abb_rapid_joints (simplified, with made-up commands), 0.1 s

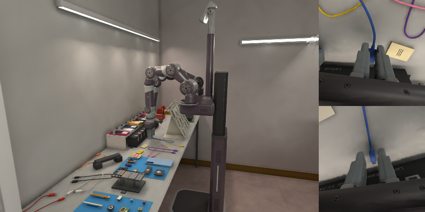R joints -32 65 14 91 2 10 38, 391 16 835, -1 0 -100, 14 99 0, 25. L joints -10 44 40 96 -2 0 5, 363 139 857, 0 0 -100, 11 99 0, 14. Torso joints 832. Base. Camera -156 1556 1408, 29 -94 -20, -96 -30 -1
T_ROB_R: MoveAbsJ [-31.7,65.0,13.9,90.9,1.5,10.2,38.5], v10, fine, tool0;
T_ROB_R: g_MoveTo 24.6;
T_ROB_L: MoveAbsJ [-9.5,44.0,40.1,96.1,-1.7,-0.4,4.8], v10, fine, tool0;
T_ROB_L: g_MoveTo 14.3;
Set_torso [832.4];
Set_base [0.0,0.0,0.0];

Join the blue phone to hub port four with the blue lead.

T_ROB_R: MoveAbsJ [-31.9,68.1,13.9,88.4,-0.2,9.4,41.2], v150, fine, tool0;
T_ROB_L: MoveAbsJ [-9.4,44.5,39.4,96.6,-2.3,-0.5,5.3], v30, fine, tool0;
T_ROB_L: g_MoveTo 0.0;
